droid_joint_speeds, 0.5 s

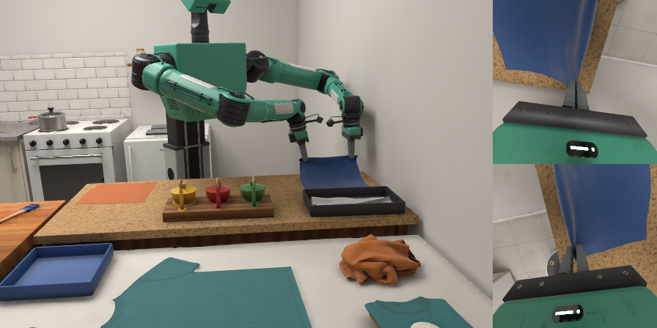R joints 71 -18 -100 87 -118 78 52, 363 288 85, 12 17 -98, 83 -55 1, 8. L joints 35 75 -52 113 70 -80 91, 467 452 88, 3 3 -100, -83 55 -1, 2. Torso joints 753. Base. Camera 1605 -915 503, -78 57 -25, 59 80 -3

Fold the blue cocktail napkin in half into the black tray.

[0.10, 0.03, 0.09, 0.08, 0.07, 0.09, 0.00, 0.95, 0.10, -0.02, 0.06, 0.03, 0.07, -0.16, 0.02, 0.98, 0.000, 0.000, 0.000, 0.000]
